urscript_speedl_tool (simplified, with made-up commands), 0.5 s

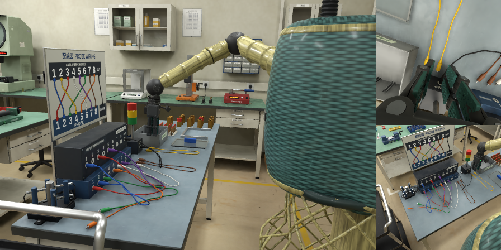R -172 383 1488, -5 100 0, -11 -1 -99, 27. Base. Camera 492, 1 22 97, 100 -3 0

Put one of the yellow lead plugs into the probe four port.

speedl(in_tool([0.002, -0.001, 0.053, 0.00, 0.00, 0.00]), a=5)
rq_move(194)
set_base([0.000, 0.000, -0.002])
